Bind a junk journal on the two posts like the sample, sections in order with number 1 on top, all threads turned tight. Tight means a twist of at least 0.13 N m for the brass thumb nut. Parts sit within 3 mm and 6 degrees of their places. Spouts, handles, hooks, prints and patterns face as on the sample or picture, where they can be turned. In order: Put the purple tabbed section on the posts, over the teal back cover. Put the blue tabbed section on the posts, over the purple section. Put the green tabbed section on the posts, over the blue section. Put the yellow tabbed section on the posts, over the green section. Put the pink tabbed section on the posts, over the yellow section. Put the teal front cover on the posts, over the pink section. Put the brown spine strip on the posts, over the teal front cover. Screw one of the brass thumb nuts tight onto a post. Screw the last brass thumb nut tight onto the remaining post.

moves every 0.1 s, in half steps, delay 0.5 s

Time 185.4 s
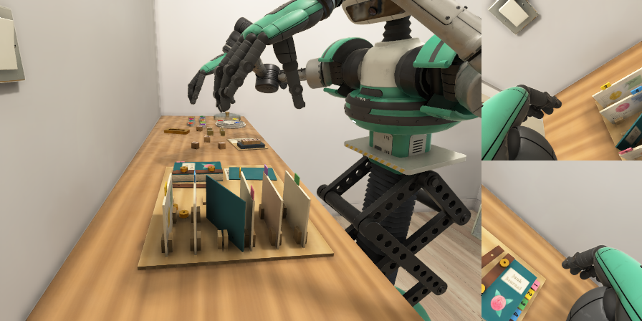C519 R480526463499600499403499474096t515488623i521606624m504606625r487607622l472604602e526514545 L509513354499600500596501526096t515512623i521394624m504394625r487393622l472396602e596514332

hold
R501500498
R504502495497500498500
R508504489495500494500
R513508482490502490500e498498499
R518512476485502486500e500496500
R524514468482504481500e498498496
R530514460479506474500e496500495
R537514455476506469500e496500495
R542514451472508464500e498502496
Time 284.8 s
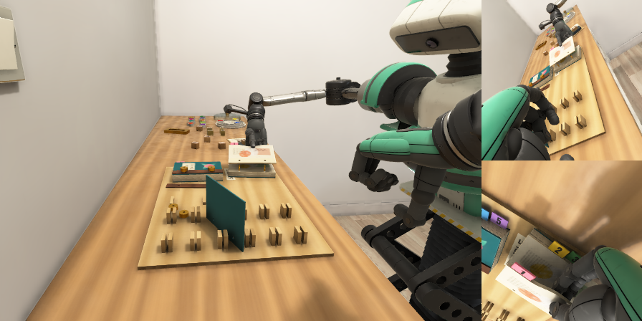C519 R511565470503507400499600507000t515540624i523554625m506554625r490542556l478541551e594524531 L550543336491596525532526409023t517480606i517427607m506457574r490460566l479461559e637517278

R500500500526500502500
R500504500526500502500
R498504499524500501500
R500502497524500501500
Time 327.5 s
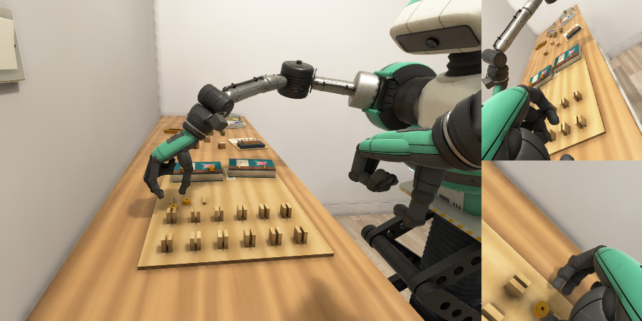C519 R464569394498600500406499467032t515523624i524570625m506570625r490540566l478539560e540511469 L550543336491596525532526409023t517480606i517427607m506457574r490460566l479461559e637517278

Lt488460475i507485489r496423483l483429495
Lt488481488m501489492r500474486l494466488
Lt492496500i502502502m501508507r500499499l499490492
Lt495507510i502512511m500552522r501524515l502505504
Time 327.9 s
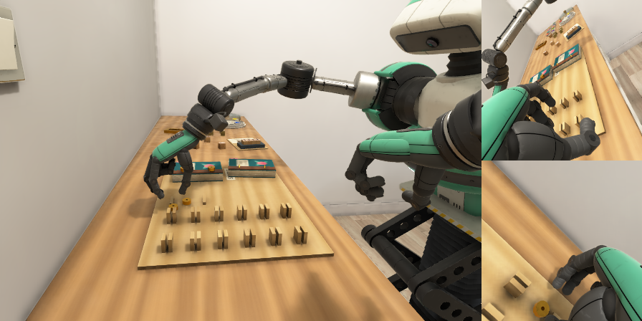C519 R464569394498600500406499467032t515523624i524570625m506570625r490540566l478539560e540511469 L550544336491596525532526409028t562447605i518382614m503425622r488451603l480458581e637517278

Lt490514516i502524518m501595497r505577510l509541514
Lt482519515i502526517m501591454r507597470l518575492
Lt480516509m500551442r505567444l517566461
Lt486511506i500508504r502522452l516530454
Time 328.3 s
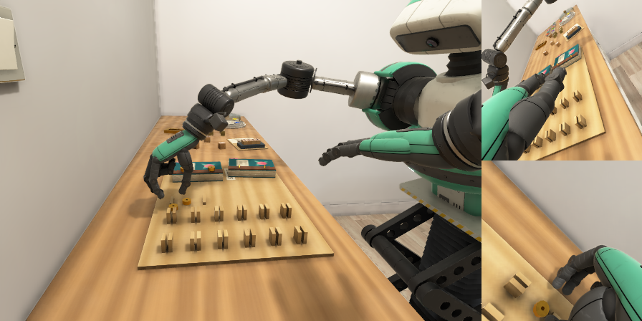C519 R464569394498600500406499467032t515523624i524570625m506570625r490540566l478539560e540511469 L550543336491596525532526409029t560399575i526359599m504350606r483360602l458385592e637517278

Lt493503501i500503501l504504472
Lt499502500m500499494r500500495l500500492
R500502500 Lt500501499r500499495l500499496
R501516498 Lm500499497
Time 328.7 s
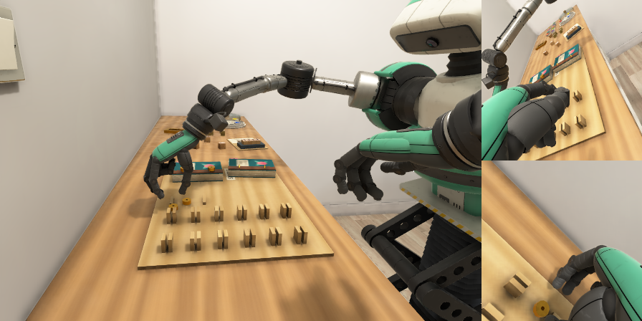C519 R464569394498600500406499467032t515523624i524570625m506570625r490540566l478539560e540511469 L550543336491596525532526409000t543414593i529385619m505457589r489456595l467450595e637517278

R501530498 Lr500500498
R502534501 Lr500500499
R502528501
R502524501
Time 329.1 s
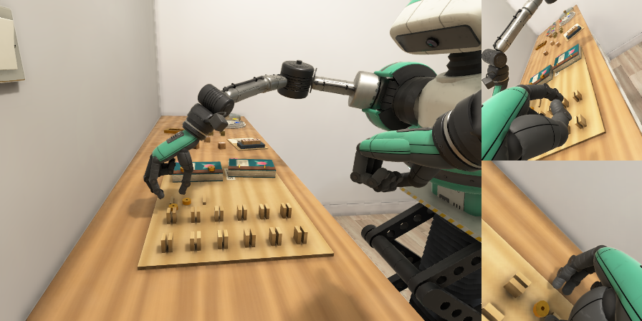C519 R464569394498600500406499467032t515523624i524570625m506570625r490540566l478539560e540511469 L550543336491596525532526409000t533421595i529390621m505460566r490463562l478463556e637517278

R500518500
R500510500
hold
R500504500501500498500t501500501
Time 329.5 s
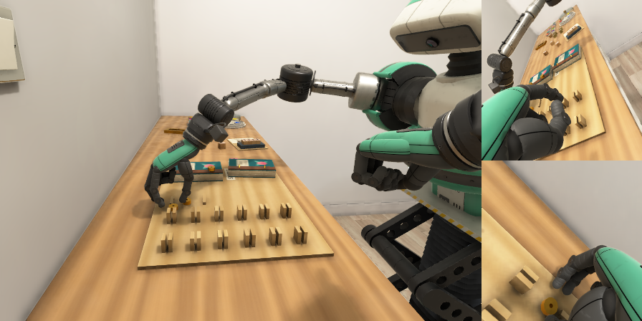C519 R464574394498600500406499467032t515523624i524570625m506570625r490540566l478539560e540513469 L550544336491596525532526409000t533422595i529390621m505460564r490463559l478462554e637517278

hold
hold
R500502500t501503500i500498500m500497500
R500500500t501506500i500496500m500495500
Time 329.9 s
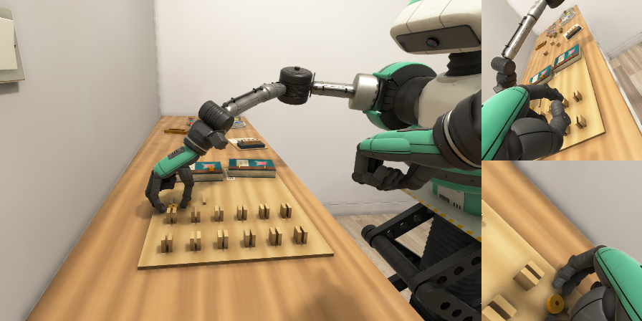C519 R464577394498600500406498467032t514523624i524570625m506570625r490540566l478539560e540515469 L550543336491596525532526409000t533422595i529390621m505460564r490463558l478462554e637517278

Ri500496500m500495500
Rt500506500i500496500m500495500
Rt500506499i500496500m500495500
Rt500507499i500496500m500495500
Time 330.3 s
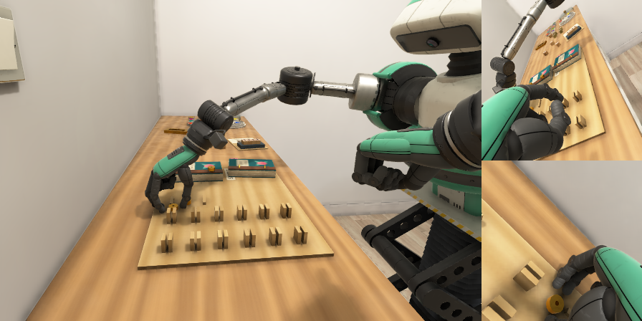C519 R464577394499600500406499467032t515523625i524570625m506570625r490540566l478539560e540515468 L550543336491596525532526409000t533422595i529390621m505460564r490463558l478462554e637517278

Ri500496500m500495500
R499496502t500505500i500496500m500495500
R500476500500498500500t501500500i500495500m500500499
R500452500499492502500t500504499i500499500m500498499r500500499e503478510
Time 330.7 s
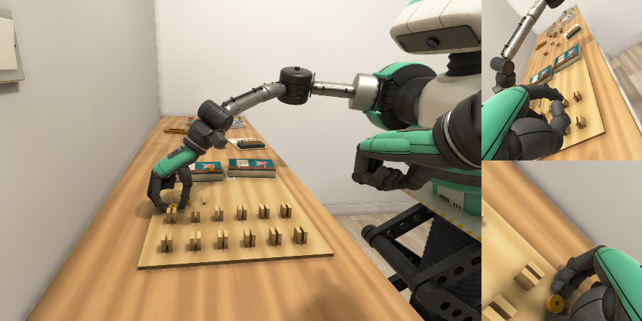C519 R464577394499600501406499467022t515527625i524565625m506564625r490540566l478539560e540515468 L550543336491596525532526409000t533422595i529390621m505460564r490463558l478462554e637517278

R502444501499484502500t501510497i499497499m500495498r500500498l501500498e505474514
R505450504500476500500t501515496i499496498m500494498r500500497
R508460509500468500500t501511497i499496498m500495498r500500497l501500497
R515470517498466499500t501511497i499494498m500494498r500500497 L495502506
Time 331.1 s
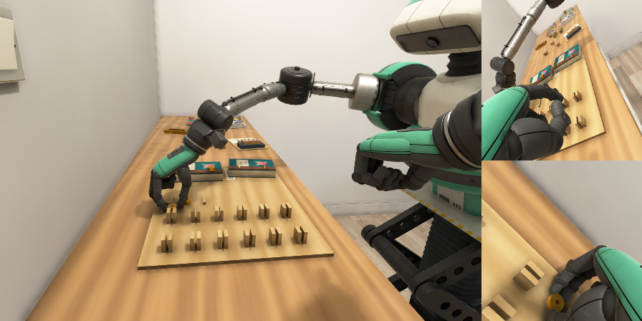C519 R464577394499600501406500466015t515530625i524561626m506560626r490540566l478539560e540515468 L550543336491596525532526409000t533422595i529390621m505460564r490463558l478462554e637517278

R527480528498464499500r500500497l500500498 L475508539498504499500
R537488538500464500500t500512496m499493497r500500497l500500498 L454516573498508499500
R543496546501464498500t501513496r500500497l500500498 L444522590499510502500
R548498549501462498500t501514496i499493498m499492497r500500497l500501498 L444522593499508502500
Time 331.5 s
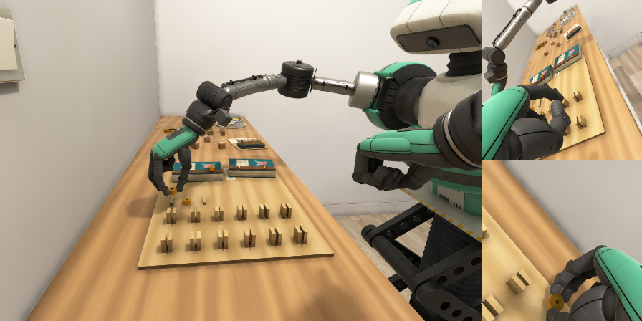C519 R464566394498600500412499453013t515532624i524561626m506560626r490540564l479539558e541511471 L550543336491596525532526409000t533422595i529390621m505460564r490463558l478462554e637517278

R553500553498462499500t501515496l500501498e524506564 L445520592500508500500
R554500551498464499500r500501498l500501498e528508562 L445520592500508500500
R553502553501464498500m500492496l500501498 L444522593500508503500
R553502553501464498500i498492497 L443522592500508503500e402512543
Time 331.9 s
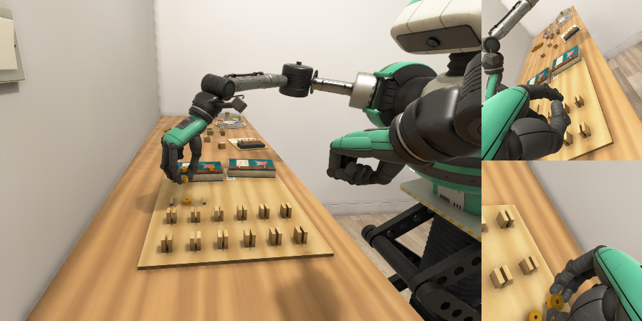C519 R471562401498600500427499432013t515532624i524561625m506559626r490540560l479539555e543512481 L543546347492597524529526408000t533422595i529390621m505460564r490463558l478462554e627519277

R551500552500462497500r499501499l500501499 L443522592499508502500e403508552
R553500553500462497500 L444520590499508502500e411510558
R553502553501464498500 L444522590500508503500e415512566
R551500552501464498500i499493498m500493497r500502499 L444522593500510503500e420510572
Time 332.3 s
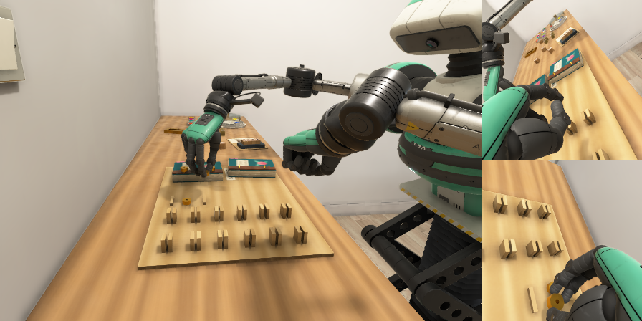C519 R482562412498600500449499414013t515532624i524561626m506559626r491540558l478541552e548514495 L531551366494597524522525406000t533422595i529390621m505460564r490463558l478462554e604525281

R553504553501462498500 L445522592500510500500e425510581
R551500552500462497500 L444522590500508500500e433508588
R553500553500464497500 L445520589500508503500e441508591
R554504551501464498500 L449522587500506503500e448506591
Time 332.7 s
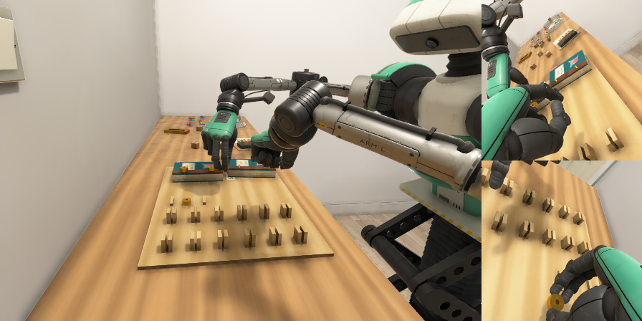C519 R493562423498600500474499403013t515532625i523560625m506559625r490541556l478542551e555517506 L518555386496597524516525404000t533422595i529390621m505460564r490463558l478462554e583528292

R551502552501464498500 L455520579499506502500
R559498545500460497500t499516495m501497498 L459516574500502503500i495494499
R554500551501462498500 L474518563i499497499
R549500548503458500500 L484516553499500502500i500499500
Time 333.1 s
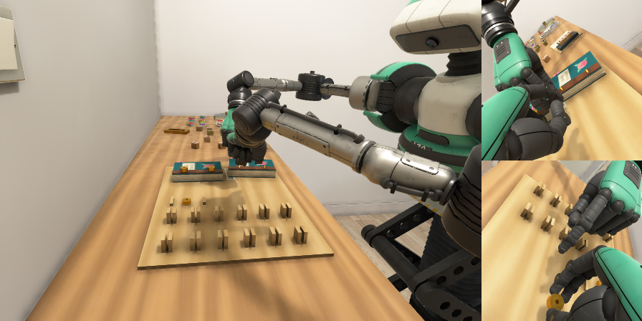C519 R504562434498600499502499400013t515532625i524560625m506559625r490543556l478542551e562519514 L506560406498597525509525404000t533422595i529390621m505460564r490463558l478462554e566530310

R531500529503434500500m499492497 L489516547
R512502511501406498500e441496455 L490516546
R500502500502392497500e426494439 L490518543i500501500
R498500499504390498500 L491514541
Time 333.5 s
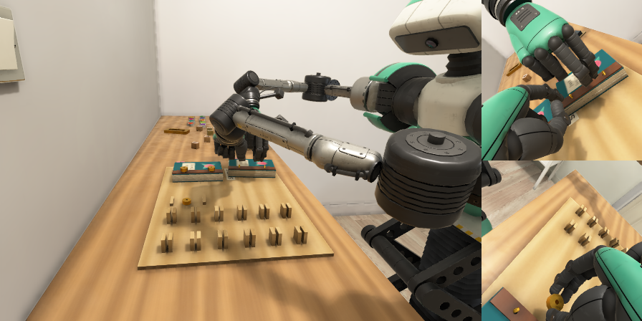C519 R514563444498600499525499403013t515531625i524560625m506558626r490543556l478542551e570520520 L498564421499597525505525403000t533422595i529391621m505460564r490463558l478462554e557531329

R500500497503390500500e442488438 L498508526
R501500498503398500500e457464447 L500498510
R501512498503436500500e477462467
R501522498e492478487
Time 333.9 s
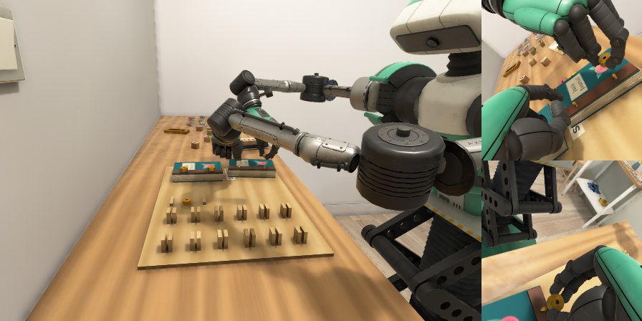C519 R521563451498600499568500427013t514532625i524560625m506559626r490543556l478542551e567520518 L495568433499597524505524403000t533422595i529389621m505460564r490463558l478462554e555532341

R499518502t502515495e498490496
R499506502
hold
hold
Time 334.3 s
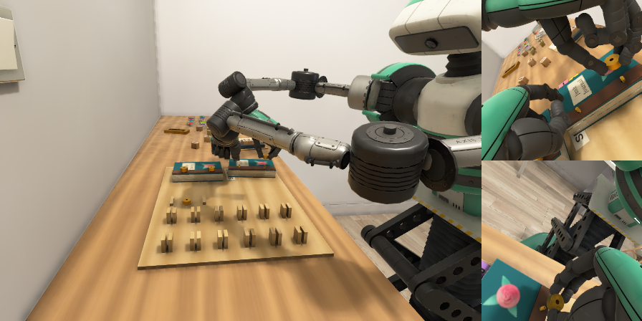C519 R520564451499600499600501504013t514532625i524560625m506559626r490543556l478542551e555517506 L494570438499597524505524403000t533422595i529391621m505460564r490463558l478462554e554533347

hold
hold
hold
R503498500
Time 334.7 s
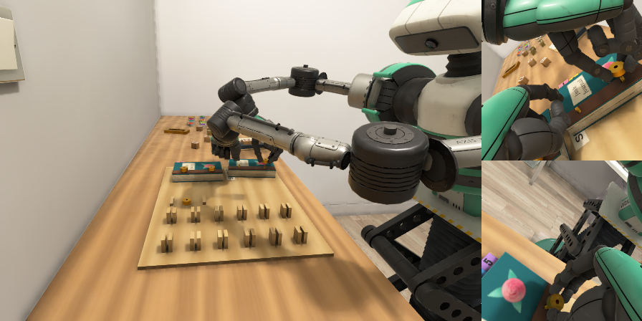C519 R520567451499600500600501507012t514532624i524560625m506559626r490543556l478542551e554514504 L494570438499597524505524403000t533422595i529391621m505460564r490463558l478462554e554533347

hold
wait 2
R499504502498500499500 L500516507
R497508500497500498500 L499532512
R497510500497500498500 L498532509
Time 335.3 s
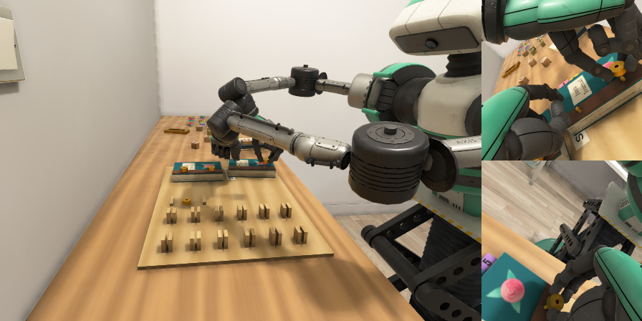C519 R521567451499600500600501507012t515532624i524560625m506559626r490543556l478542551e554514504 L494570438499597524505524403000t533422595i529391621m505460564r490463558l478462554e554533347

R500510500 L499520504e501504506
R500510500 L502516501e502502501
R502508501 L500514500e502504501
L500510500e502504501
R500502500
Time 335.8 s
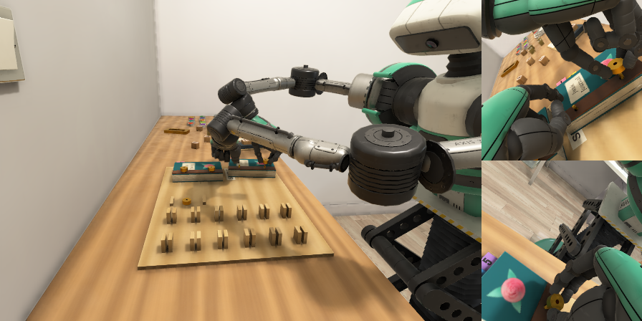C519 R520567451500600499600500507012t515532624i524560625m506559626r490543556l478542551e554514504 L494573440499597524505524403000t533422595i529390621m505460564r490463558l478462554e554534349

hold
Li499502501
hold
Li499503502
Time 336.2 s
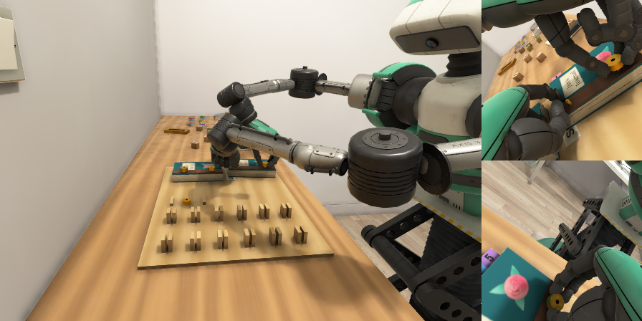C519 R520570451501600498600500507013t514532624i524560625m506559626r490543556l478542551e554515504 L494577440499597525505525403000t533422595i529389621m505460564r490463558l478462554e554535350

R502498501502500501500 L500506500
R503498502505500504500 L500508500i499504502
L500510500i499503501
R502498501500506500500
R500500500500544500500 L500508500
R500500500499584502500e533502540 Li499505502
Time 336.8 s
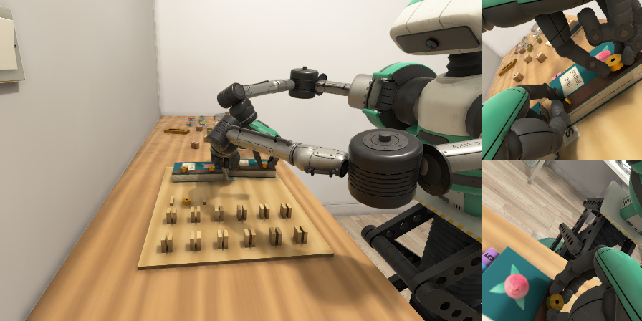C519 R520570451501600498600499507013t515532624i524560625m506558626r490543556l478542551e554515504 L494577440499597525505525403000t533422595i529388621m505460564r490463558l478462554e555536350

R500498503499602502500 Li499506502
R502498501498606499500
R500500500498608499500 Li499506502
R500498500500608500500t503516496 Li499506502
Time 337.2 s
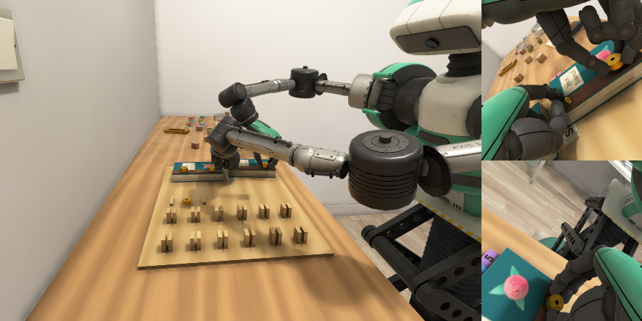C519 R520570451499600500600501506013t515531624i524560625m506558626r490543556l478542551e554515504 L494578440499597526505526404000t533422595i529388621m505460564r490463558l478462554e555536350

R500498500499606502500e580502556 Li499507502
R502500501499606502500 Li499507503
R502500501497608500500
R500500500497606500500
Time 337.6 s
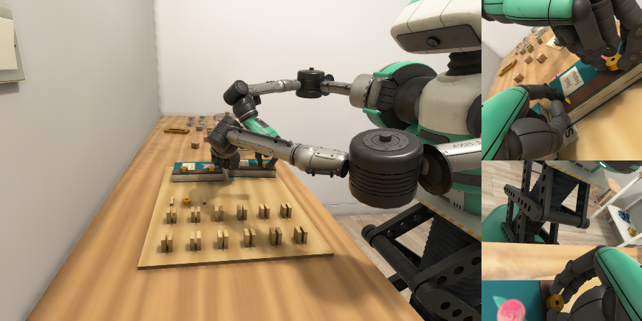C519 R520570451499600500581501441013t514531624i524559625m506558626r490543556l478542551e563516514 L494577440499597526505526404000t533422595i529389621m505460564r490463558l478462554e555536350

R500500500499600502500 Li498508503
R500500500500596500500
R501500498500594500500
R501500498499592502500
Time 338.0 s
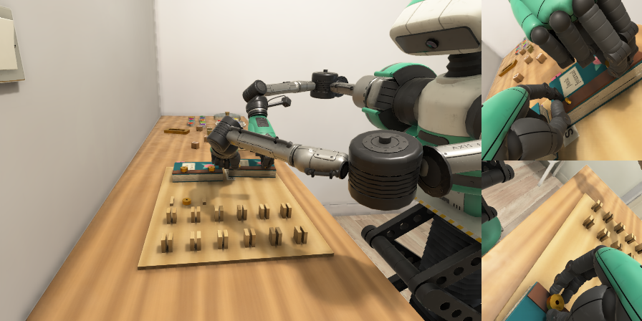C519 R520570451499600501514502401013t515531625i524559625m506558626r490543556l478542551e579518526 L494578440499596526505526404000t533422595i529389620m505460564r490463558l478462554e554537349

R501500498499594502500
R500500500500598500500e457486487 Li499508502
R501500498500602500500
R501500498502604501500 Li499508502
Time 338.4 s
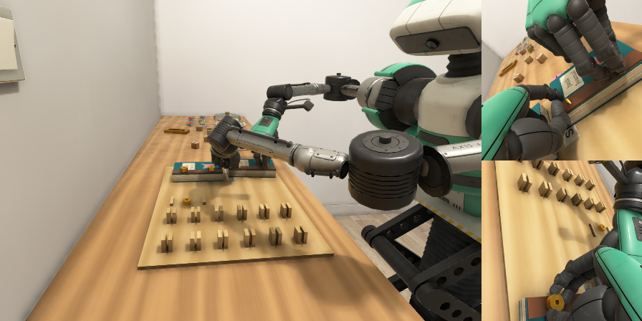C519 R520570451499600501443500418012t515531625i524560625m506558626r490543556l478542551e593520531 L494577440499597526505526404000t533422595i529389621m505460564r490463558l478462554e555536349

R498500499502606501500
R498500499500608500500e396474436 Li499508503
R498500499500608500500 Li499509503
R498500499503606500500e414480425
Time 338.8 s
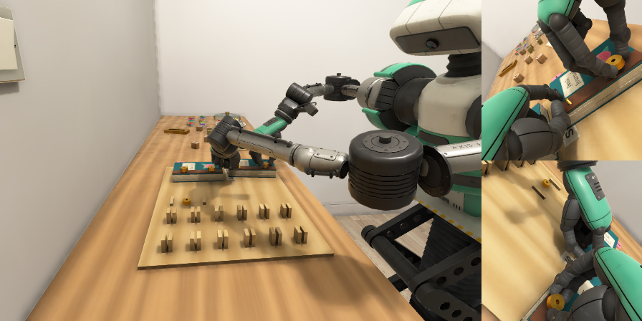C519 R520570451500600500403500475012t515532625i524560625m506559626r490543556l478542551e590520530 L494577440499596526505526404000t533422595i529390621m505460564r490463558l478462554e555536349

R498500499503590500500e437472434 Li499508503
R497498500503550500500
hold
hold
